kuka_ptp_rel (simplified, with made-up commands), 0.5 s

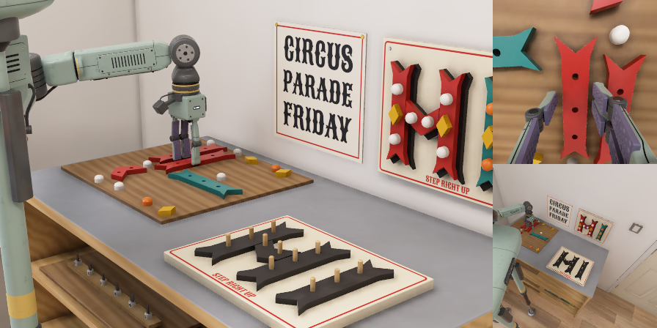R joints -39 94 84 94 86 96 151, 758 -82 38, 0 0 -100, 45 89 0, 48. Torso joints 616. Base. Camera -750 -963 556, 86 42 -30, 43 -90 -1

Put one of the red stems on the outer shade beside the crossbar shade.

PTP_REL {A1 -0.05, A2 -0.43, A3 0.55, A4 0.16, A5 0.46, A6 -0.53, A7 -0.02}
